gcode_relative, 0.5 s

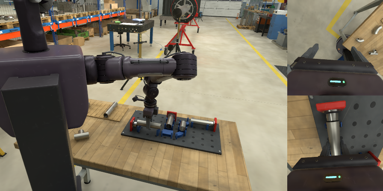R 195 -468 62, 0 0 -100, 83 -56 0, 33. L 441 325 309, 0 0 -100, 0 -100 0, 110. Base. Camera -690 -119 713, 85 -30 -44, -32 -95 3

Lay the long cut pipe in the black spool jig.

T1 G91 G1 X0.7 Y1.4 Z-15.7 A0.1 B0.2 C0.0 S46.3
